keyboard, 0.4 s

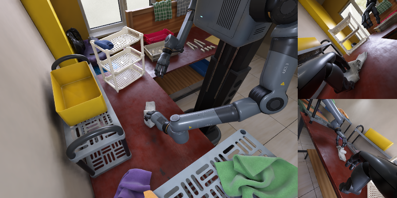R 78 642 792, -12 97 -22, -46 -25 -85, 52, tips 17 13 123, 27 81 125, 6 81 124, -16 81 121. L 7 714 461, -34 87 36, 59 49 -64, 37, tips 17 -21 124, 26 -74 125, 6 -74 124, -15 -74 121. Base. Camera 743, -2 75 66, 100 3 0

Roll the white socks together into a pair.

L> a1 f2 w1 x12 thumb 0 -5 0 index -1 7 0 middle 0 7 0 ring 1 7 0
